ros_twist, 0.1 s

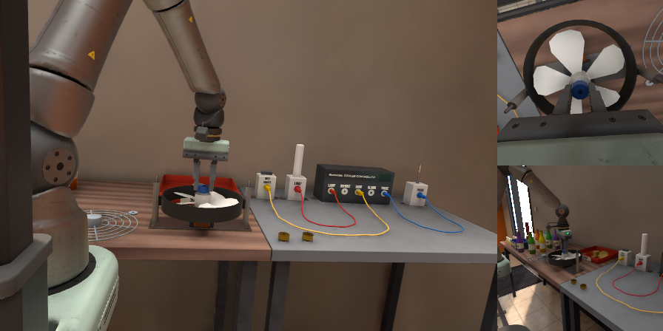R 404 -256 906, 0 0 -100, 12 99 0, 27. Base. Camera -460 -207 1130, 97 -18 -18, -17 -98 9

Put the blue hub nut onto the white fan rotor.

twist: {linear: {x: 0.000, y: 0.000, z: 0.000}, angular: {x: 0.02, y: 0.01, z: 0.30}}
gripper: {position: 0.038}
cmd_vel: {linear: {x: 0.000, y: 0.000}, angular: {z: 0.00}}
